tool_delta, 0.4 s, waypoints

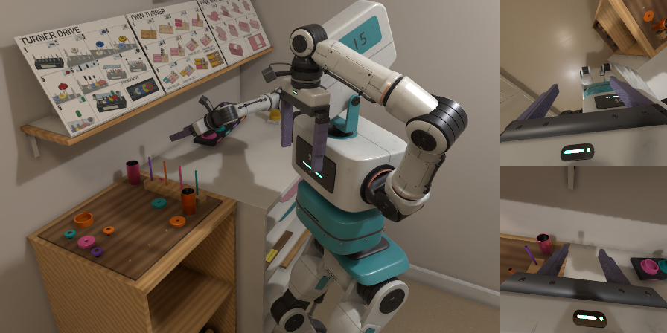R -272 694 1535, -76 49 43, 49 0 87, 76. L 120 452 891, 0 100 0, -42 0 91, 128. Base. Camera 876, 0 48 88, 100 0 0

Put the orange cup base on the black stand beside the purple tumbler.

R487347487527492484500 L500500500 B500500500
